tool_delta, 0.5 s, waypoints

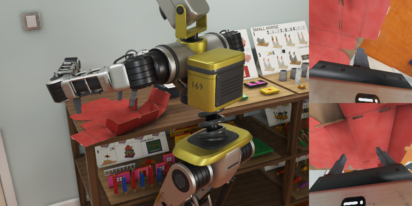R -161 631 1555, -19 97 -17, 65 0 -76, 90. L -359 621 1434, 0 100 0, -78 1 -63, 0. Base. Camera 718, -2 38 92, 100 4 0

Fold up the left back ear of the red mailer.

R501502503500500500500 L499502501499500497501 B500500500
